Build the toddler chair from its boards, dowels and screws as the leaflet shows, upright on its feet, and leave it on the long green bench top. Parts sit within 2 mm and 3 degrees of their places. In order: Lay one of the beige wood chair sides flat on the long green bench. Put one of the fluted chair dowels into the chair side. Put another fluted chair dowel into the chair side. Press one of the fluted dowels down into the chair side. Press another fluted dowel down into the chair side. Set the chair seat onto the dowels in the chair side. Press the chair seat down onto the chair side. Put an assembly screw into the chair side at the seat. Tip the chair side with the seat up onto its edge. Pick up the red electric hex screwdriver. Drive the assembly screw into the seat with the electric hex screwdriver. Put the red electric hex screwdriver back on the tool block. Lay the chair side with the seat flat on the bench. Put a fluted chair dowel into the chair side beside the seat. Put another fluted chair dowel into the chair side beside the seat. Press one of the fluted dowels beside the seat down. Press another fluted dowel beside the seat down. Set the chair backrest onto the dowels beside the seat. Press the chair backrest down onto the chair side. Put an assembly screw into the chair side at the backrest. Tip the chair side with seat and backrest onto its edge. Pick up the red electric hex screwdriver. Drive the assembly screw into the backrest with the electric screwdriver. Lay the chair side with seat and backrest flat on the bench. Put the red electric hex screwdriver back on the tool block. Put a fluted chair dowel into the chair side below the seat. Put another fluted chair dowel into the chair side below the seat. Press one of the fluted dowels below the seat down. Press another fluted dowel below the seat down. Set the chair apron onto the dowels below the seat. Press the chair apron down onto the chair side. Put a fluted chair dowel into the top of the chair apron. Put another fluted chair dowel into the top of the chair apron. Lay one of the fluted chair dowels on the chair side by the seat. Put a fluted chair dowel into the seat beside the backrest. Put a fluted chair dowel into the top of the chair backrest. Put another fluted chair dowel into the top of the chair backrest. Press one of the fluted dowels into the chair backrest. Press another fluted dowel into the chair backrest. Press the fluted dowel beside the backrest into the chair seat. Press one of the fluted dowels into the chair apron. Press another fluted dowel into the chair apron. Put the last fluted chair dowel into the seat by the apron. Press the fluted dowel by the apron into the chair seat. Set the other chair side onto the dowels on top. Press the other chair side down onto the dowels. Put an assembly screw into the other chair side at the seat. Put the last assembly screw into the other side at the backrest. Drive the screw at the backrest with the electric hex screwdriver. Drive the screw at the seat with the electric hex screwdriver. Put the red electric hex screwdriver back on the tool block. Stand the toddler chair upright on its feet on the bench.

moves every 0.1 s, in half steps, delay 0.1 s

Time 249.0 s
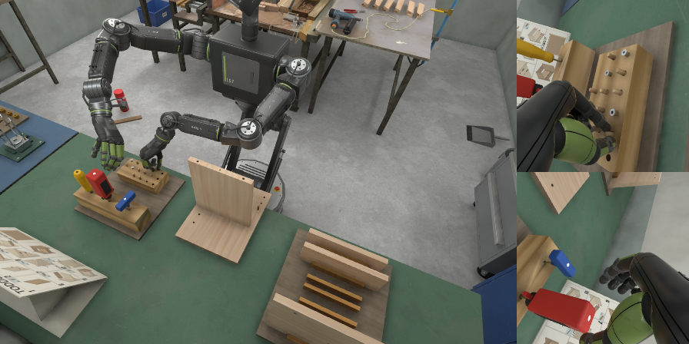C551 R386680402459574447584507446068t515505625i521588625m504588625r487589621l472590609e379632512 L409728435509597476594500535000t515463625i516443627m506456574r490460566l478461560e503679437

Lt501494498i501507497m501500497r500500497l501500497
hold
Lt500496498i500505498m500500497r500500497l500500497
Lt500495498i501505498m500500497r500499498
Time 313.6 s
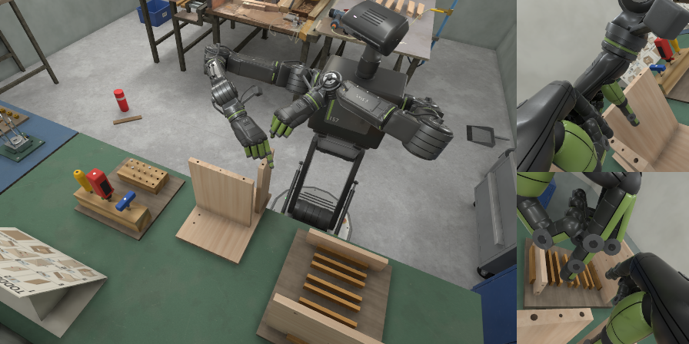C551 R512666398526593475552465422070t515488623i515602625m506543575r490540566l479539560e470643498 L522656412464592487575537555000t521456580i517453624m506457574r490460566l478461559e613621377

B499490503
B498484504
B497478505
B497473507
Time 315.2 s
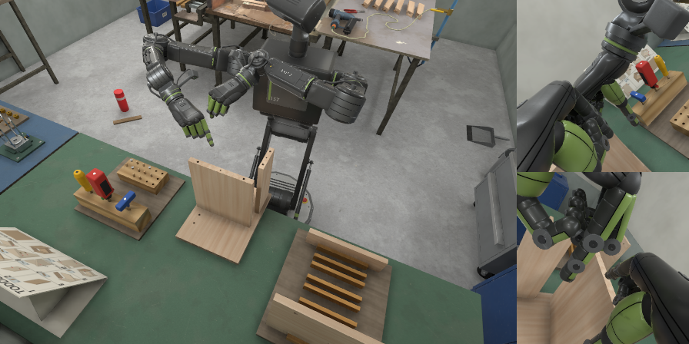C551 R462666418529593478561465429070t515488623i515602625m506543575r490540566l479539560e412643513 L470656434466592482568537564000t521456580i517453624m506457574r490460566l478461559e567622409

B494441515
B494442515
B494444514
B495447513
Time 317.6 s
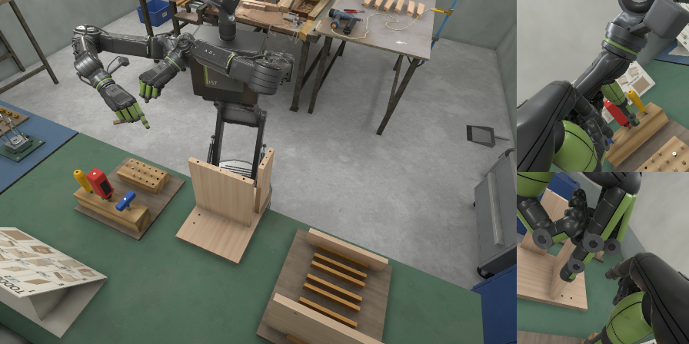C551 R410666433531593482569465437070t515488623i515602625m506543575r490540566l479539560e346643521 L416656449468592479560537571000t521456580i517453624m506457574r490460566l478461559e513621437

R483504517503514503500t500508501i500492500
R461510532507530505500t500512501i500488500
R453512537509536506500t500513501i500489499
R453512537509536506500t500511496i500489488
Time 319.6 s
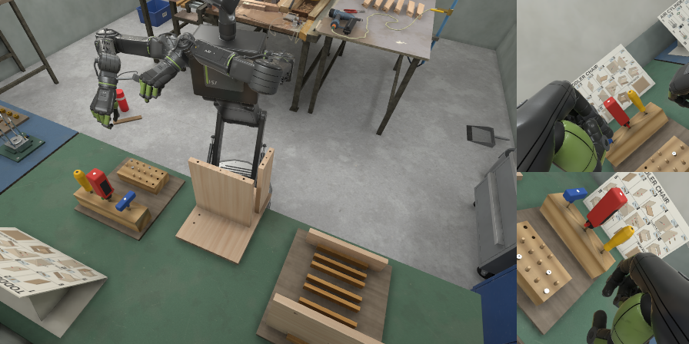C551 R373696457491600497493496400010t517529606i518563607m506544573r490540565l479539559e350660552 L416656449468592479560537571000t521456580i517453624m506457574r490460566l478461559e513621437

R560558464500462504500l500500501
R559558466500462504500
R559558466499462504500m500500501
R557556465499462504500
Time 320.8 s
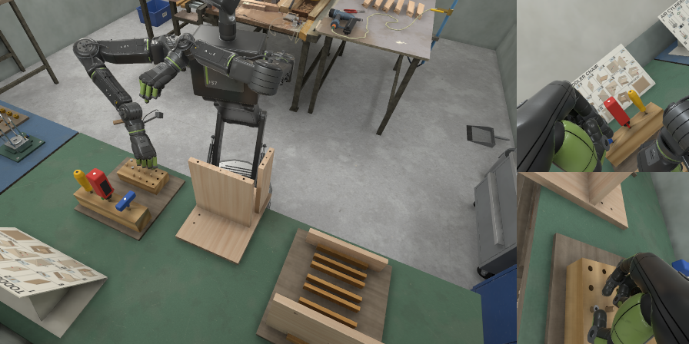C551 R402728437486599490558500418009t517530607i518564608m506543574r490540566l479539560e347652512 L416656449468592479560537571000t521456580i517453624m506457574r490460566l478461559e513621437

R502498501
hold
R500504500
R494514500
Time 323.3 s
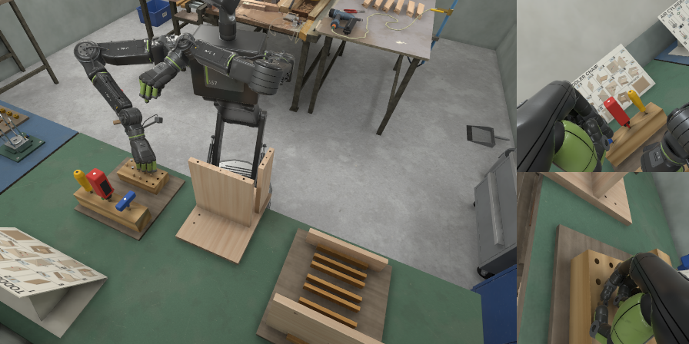C551 R401733436486598489558499419000t518535605i519556607m506544572r490540563l479539557e347654511 L416656449468592479560537571000t521456580i517453624m506457574r490460566l478461559e513621437

Rm500500497r500500497l500500498
Ri500497500m500500497r500500497l500500498
Rm500500497r500501498l500500498
Rm500500497r500501498l500501498
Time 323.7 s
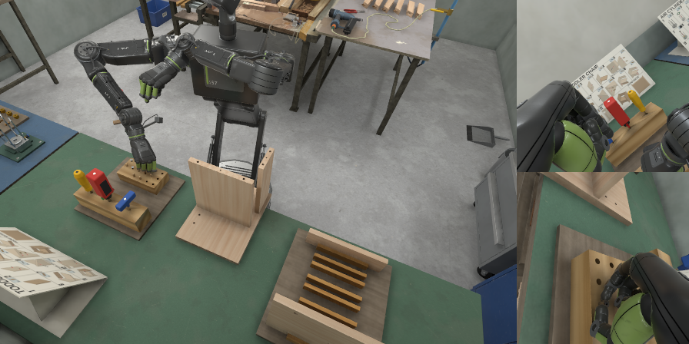C551 R401733436486598489558499419000t518535605i519556606m506544568r490540560l479540554e347654511 L416656449468592479560537571000t521456580i517453624m506457574r490460566l478461559e513621437

Rt500503499m500501498
hold
Rr499501499
hold
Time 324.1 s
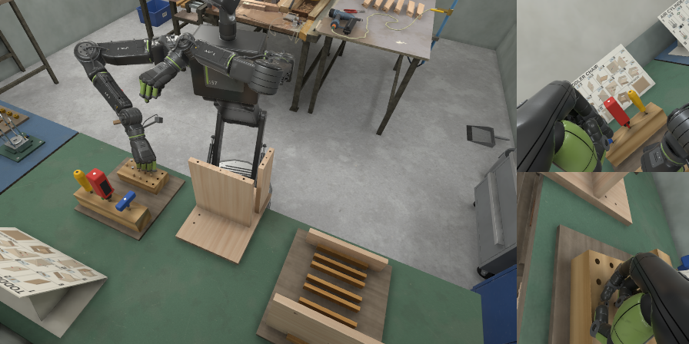C551 R401733436486598489558499419000t518535606i519556607m506544565r490541558l479541552e347654511 L416656449468592479560537571000t521456580i517453624m506457574r490460566l478461559e513621437

R500502504
R500496504
R500488504
R501482503t500502500r500501500
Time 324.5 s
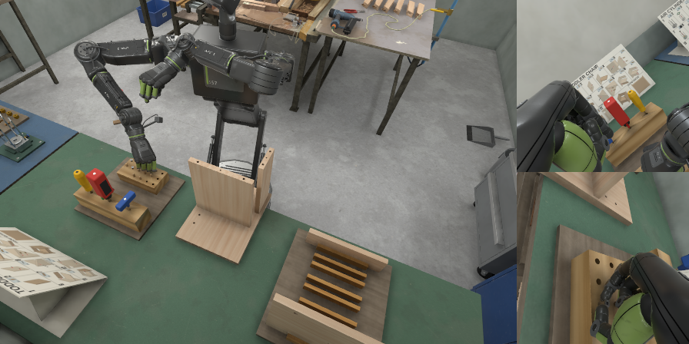C551 R401733436486599490558500419000t518536605i519555607m506545565r490542558l478541552e347654511 L416656449468592479560537571000t521456580i517453624m506457574r490460566l478461559e513621437

R501478503t500501500m500500501r500500501l500500501
R501476503m500500502r500500502
R502478501l501500502
R502486501m500499502
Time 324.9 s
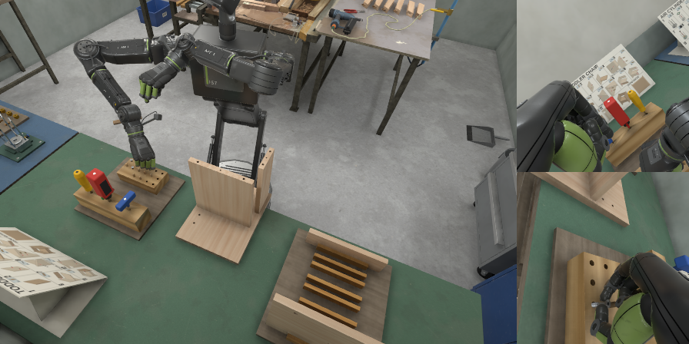C551 R401729437486599490558500419000t518536606i519555607m506544566r490542559l478541553e347653513 L416656449468592479560537571000t521456580i517453624m506457574r490460566l478461559e513621437

hold
hold
hold
hold
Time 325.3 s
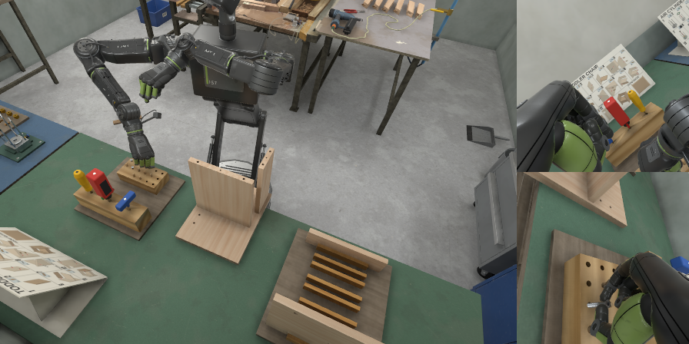C551 R401728437486599490558500419000t518536606i519555607m507543567r490542560l479541554e347652513 L416656449468592479560537571000t521456580i517453624m506457574r490460566l478461559e513621437

hold
hold
hold
R502478501
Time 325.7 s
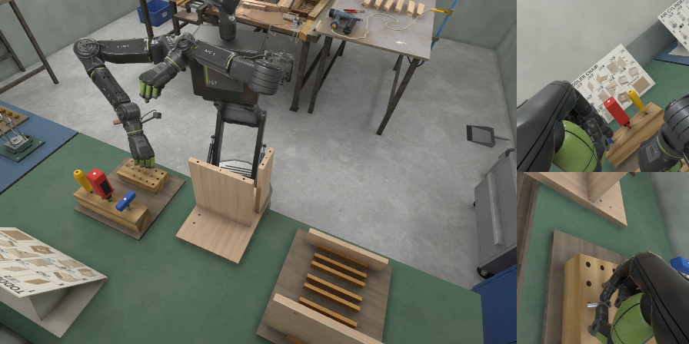C551 R401728437486599490558500419000t518536606i519555607m507543567r490542560l479541554e347652513 L416656449468592479560537571000t521456580i517453624m506457574r490460566l478461559e513621437

R502458501
R501450503
R503454503r500500501e500484511
R504472501
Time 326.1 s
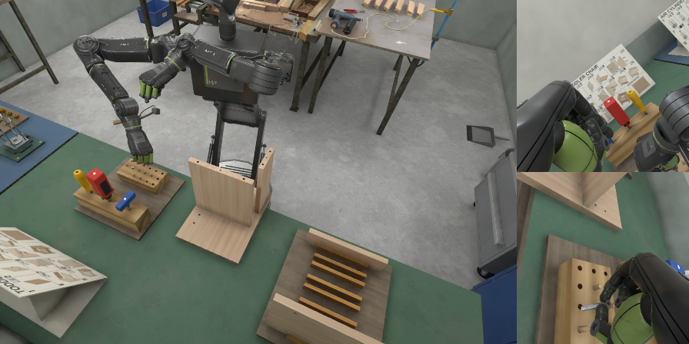C551 R401721437486599490558500419000t518536606i519555607m507543567r490542560l479541554e346650515 L416656449468592479560537571000t521456580i517453624m506457574r490460566l478461559e513621437

hold
hold
hold
hold
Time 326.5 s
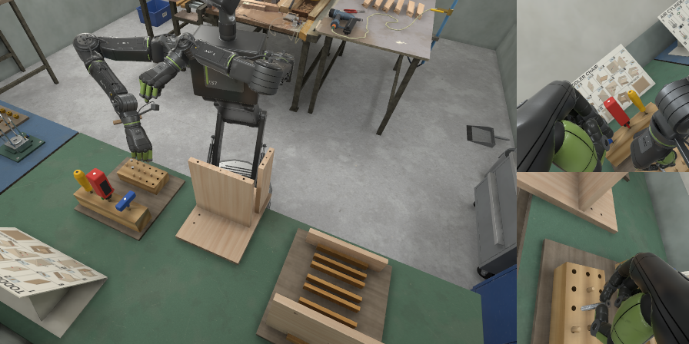C551 R401718437486599490558500419000t518536606i519554607m507543567r490542561l479541555e346649516 L416656449468592479560537571000t521456580i517453624m506457574r490460566l478461559e513622437

hold
Lt500500502i500497501
Lt499502517i499482504m499499511r500501504l500501501
Lt497519538i500463505m498490532r499499525l500503515
Lt496542540i502456501m498461546r498472550l498490539
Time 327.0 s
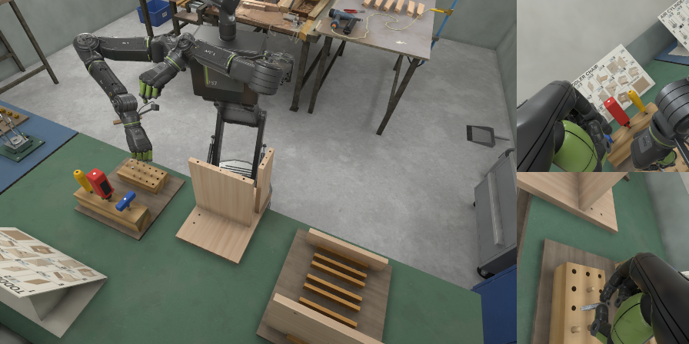C551 R401718437486599490558500419000t518536606i519554607m507543567r490542561l479541555e346649516 L416656449468592479560537571000t520456592i517441627m506457582r490461570l478462561e513622437

Lt496551523i505461496m498441536r498444548l494457546
Lt498535505m500457516r499444526l494435525
Lt499518497m501476501r499461504l495448502
R502496501 Lt499507498m500490499r500482498l500478494
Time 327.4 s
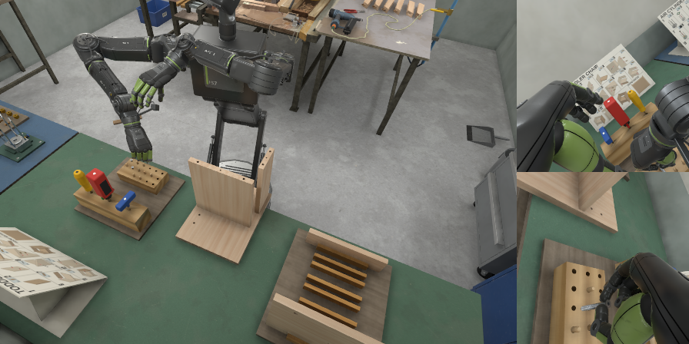C551 R401718437486599490558500419000t518536606i519554607m507543567r490542561l479541555e346649516 L416656449468592479560537571093t516507624i521396625m504402626r488406623l472410609e513622437

Lm500493500l500492496
hold
Lr500499500
hold
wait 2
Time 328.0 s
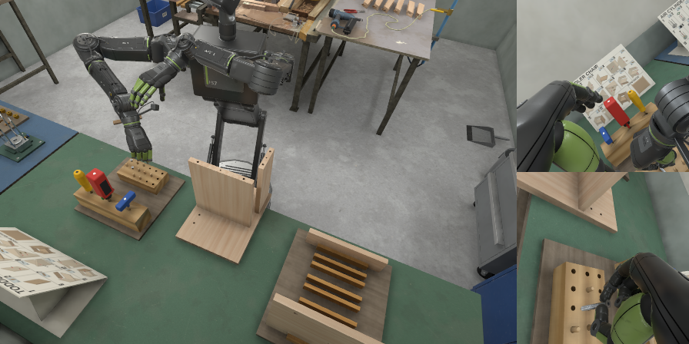C551 R401718437486599490558500419000t518536606i519554607m507543567r490542561l479541555e346649516 L416656449468592479560537571096t515512623i521394624m504393625r488393622l471396602e513622437

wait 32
L506496496502498501500
L513492488504498501500
L519488480506496502500
R504498501499500502500 L526484472507494505500e528518485
L535480460509490506500e535524482
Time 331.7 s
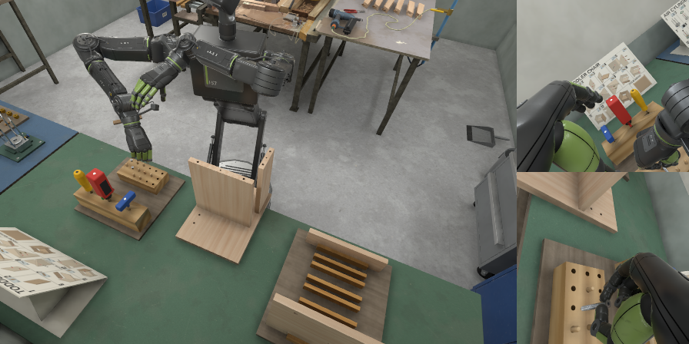C551 R401718437486599490558500419000t518536606i519554607m507543567r490542561l479541555e346649516 L418655447468593480559536572096t515512623i521394624m504394625r488393622l471396602e516622436

L544482451511488504500e544528481
L552482445514488508500e554530483
L563482439514486508500e565536483
L575484431515484506500e571542485
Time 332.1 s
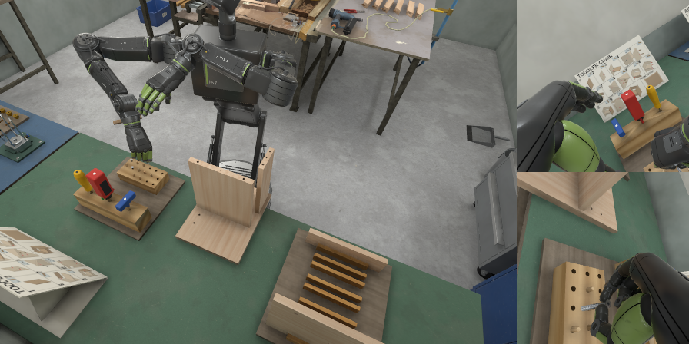C551 R401718437486598490558500419000t518536606i519554607m507543567r490542561l479541555e346649515 L427651436465592485550532580096t515512623i521394624m504394625r488393622l471396602e526628432

L586488425517482507500e577546490
L598492423519482507500e586550496
L611498422517480507500e591548504
L624504423517478507500e596552513
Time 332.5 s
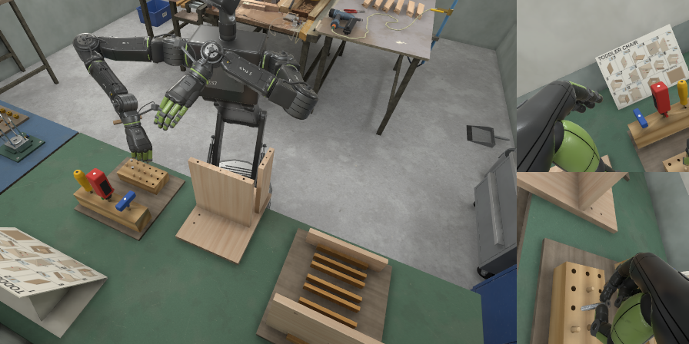C551 R401718437486598490558500419000t518536606i519554607m507543567r490542561l479541555e346649516 L444649421461592492538523589096t515512623i521394624m504394625r488393622l471396602e543638430

L635512427517476507500e599554522
L645518433516474504500e601554532
L654520443514474502500e599550542
L661524455513474499500e601540555
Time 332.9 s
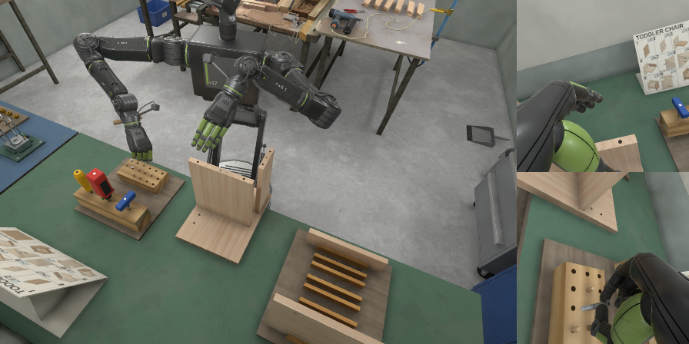C551 R401718437486598490558500419000t518536606i519554607m507543567r490542561l479541555e346649516 L472651404458591497521513597096t515512623i521394624m504394625r488393622l471396602e565649435

L667528466512474498500e598536567
Re499504502 L669524482510474496500e594530577
L668522494511474494500e588522583
L665522508510476491500e577512587
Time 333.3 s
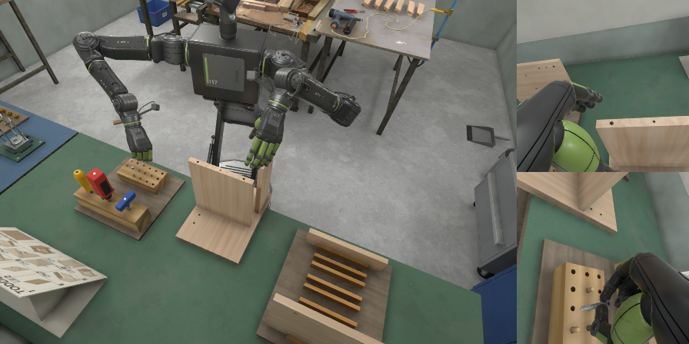C551 R401718436486598489558500419000t518536606i519554607m507543567r490542561l479541555e346648516 L508657396459591497502504600096t515512623i521394624m504394625r488393622l471396602e587657449

L657512522509476488500e570496593
L650506534508478486500e560490593
L640500543507480483500e550482596
L627494549507480481500e541474590
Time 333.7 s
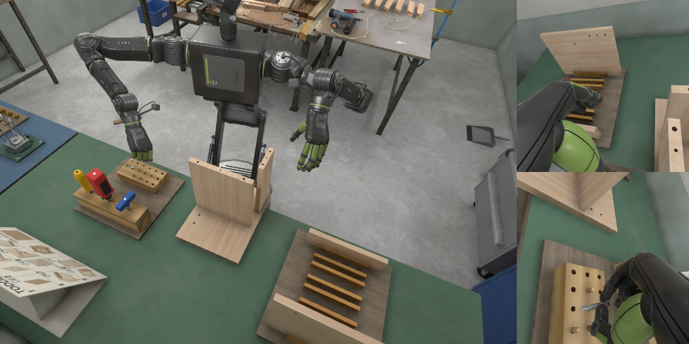C551 R401718437486598490558500419000t518536606i519554607m507543567r490542561l479541555e346649516 L543661400467594496484498599096t515512623i521394624m504394625r488393622l471396602e602657469

L612484554506482481500
L600478557506484481500
L586472558506486479500e513458576
L572470557506488479500e509456568
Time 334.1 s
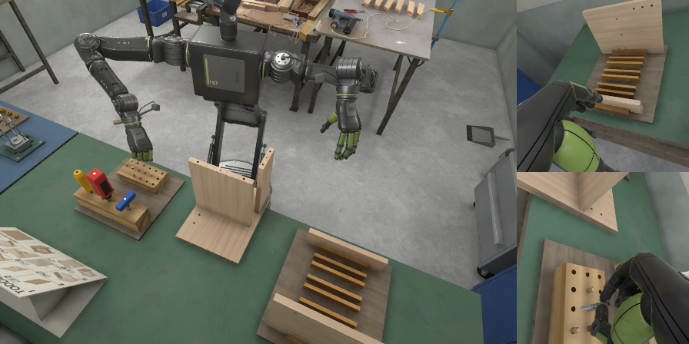C551 R401718437486598490558500419000t518536606i519554607m507543567r490542561l479541555e346649516 L568659411480598497470497595096t515512623i521394624m504394625r488393622l471396602e610650489

L559470552506490479500e504454564
L548468547504492480500e498456553
L537466543505494483500e497460546
L528470537504496484500e493462538
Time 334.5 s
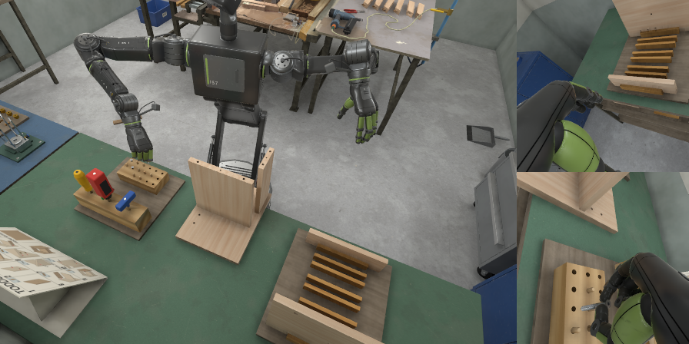C551 R401718437486598490558500419000t518536606i519554607m507543567r490542561l479541555e346649516 L583652422495600500462498593096t515512623i521394624m504394625r488393622l471396602e611640503

L522474530503496486500e492466531
L516478526504496489500e494474526
L510482519503498493500e494480519
L506488511502500494500
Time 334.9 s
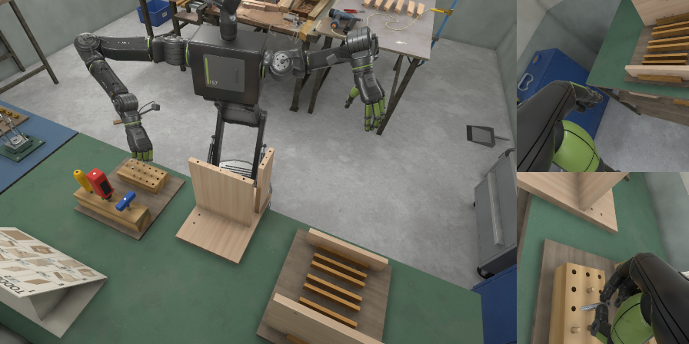C551 R401718437486598490558500419000t518536606i519554607m507543567r490542561l479541555e346649516 L588647429506600503459500591096t515512623i521394624m504394625r488393622l471396602e609633510

L502494505
L499496502
hold
hold
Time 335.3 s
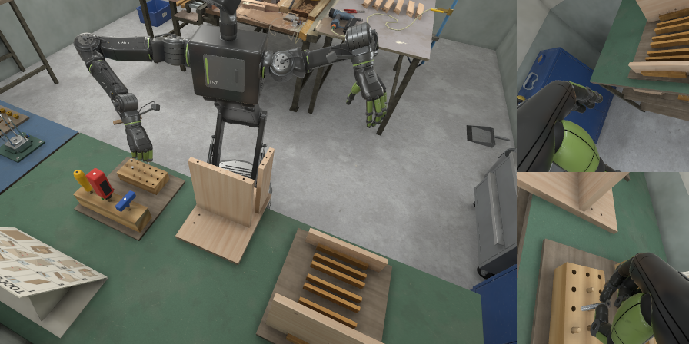C551 R401718437486598490558500419000t518536606i519554607m507543567r490542561l479541555e346649516 L589645431508600504459500591096t515512623i521394624m504394625r488393622l471396602e609631511

hold
hold
hold
L496500500
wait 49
L500542494499500504500t500484502i500513501m500510500r500509500l501507504
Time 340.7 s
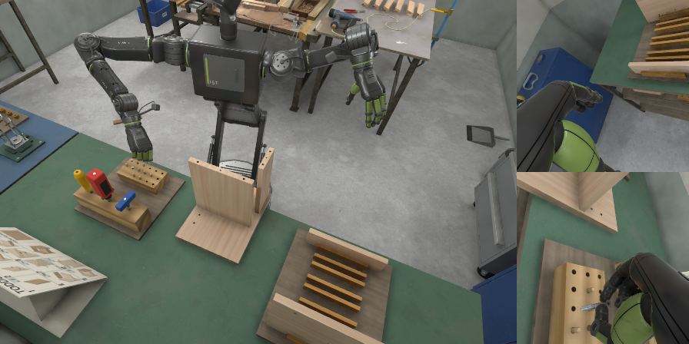C551 R401718437486598490558500419000t518536606i519554607m507543567r490542561l479541555e346649516 L589646431508600504459500591096t515512623i521394624m504394625r488393622l471396602e609631511

L503586486500500506500t500482502i500516501m500512500r500512500l501509505
L506606485500502506500t500485501i500513500m500512500r500512500l501509504
L505604487498504506500t500489500i500511500m500512500r500512500l500510504
L500604489492506503500t500488500i500512500m500512500r500512500l500512502
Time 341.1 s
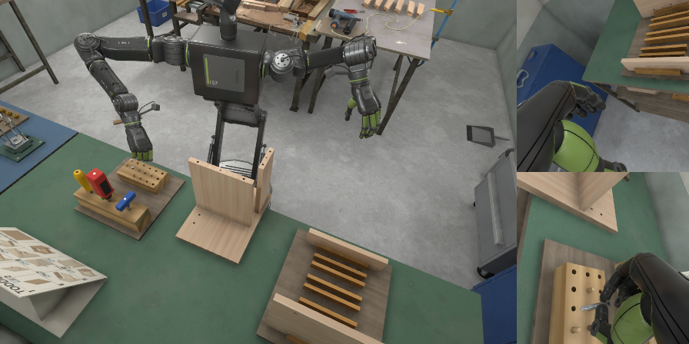C551 R401718437486598490558500419000t518536606i519554607m507543567r490542561l479541555e346649516 L589661428504600504460498592073t515495625i521410625m504405625r488405622l473405607e609635515

L495604491487510501500t500489500i500512500m500512500r500512500l500512501
L490604494481514499500t500496500i500505500m500512500r500511500l500509499
L485602494477518497500t500498500i500504500m500505500r500505500l500502499
L480602496475522497500t500502500i500501500m499500500r500504500l500501500
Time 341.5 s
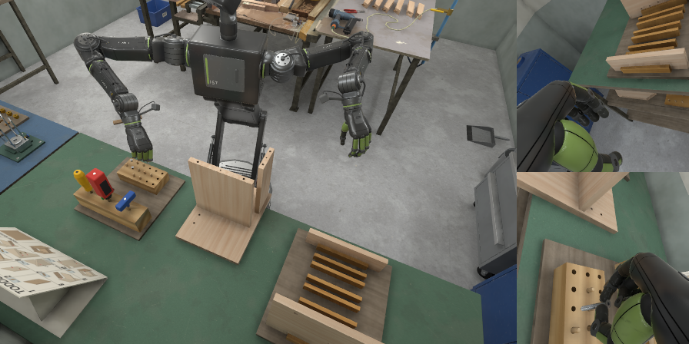C551 R401718437486598490558500419000t518536606i519554607m507543567r490542561l479541555e346649516 L588684426503600495467506594047t515484625i521423625m504421625r488420622l473421609e608635523

L477600499474522496500t501487498i500508499m500502499
L468590504471522497500t500498500i500501500m500503500
L458578507468522498500t501484497i500508499m500506499
L452566511468520500500t500504500i500497500m500501500
